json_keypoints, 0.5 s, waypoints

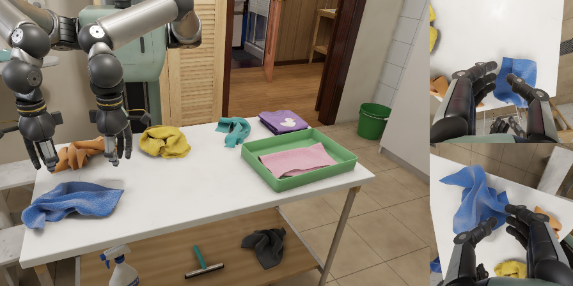R 623 -184 906, 0 0 -100, -85 -52 0, 14, tips 0 -17 144, 23 15 147, 0 15 147, -23 15 146. L 627 -10 914, 1 -1 -100, 98 -20 1, 16, tips 0 18 145, 23 -16 147, 0 -16 146, -23 -16 147. Base. Camera 1346 113 1374, -84 17 -51, 17 98 3
{"right": {"points": [622.8, -183.9, 1025.8, 637.5, -175.3, 905.8, 608.2, -193.3, 905.8], "thumb": [0.0, -16.7, 144.5], "index": [23.0, 14.7, 146.6], "middle": [0.0, 15.3, 146.6], "ring": [-23.0, 14.9, 146.4]}, "left": {"points": [626.6, -7.8, 1034.3, 645.1, -13.2, 914.4, 609.4, -5.9, 914.1], "thumb": [0.0, 17.8, 144.8], "index": [23.0, -16.2, 146.5], "middle": [0.0, -16.3, 146.4], "ring": [-23.0, -16.3, 146.8]}, "base": [0.0, 0.0, 0.000]}

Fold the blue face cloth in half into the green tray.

{"right": {"points": [615.5, -190.9, 994.0, 631.8, -176.7, 873.9, 597.9, -205.4, 874.1], "thumb": [0.0, -23.4, 144.5], "index": [23.0, 21.3, 146.6], "middle": [0.0, 21.1, 146.6], "ring": [-23.0, 21.0, 146.4]}, "left": {"points": [626.3, -20.4, 994.7, 647.5, -28.5, 874.6, 603.8, -15.4, 874.7], "thumb": [0.0, 23.5, 144.8], "index": [23.0, -22.0, 146.5], "middle": [0.0, -22.1, 146.4], "ring": [-23.0, -22.1, 146.8]}, "base": [-0.1, 0.2, 0.000]}
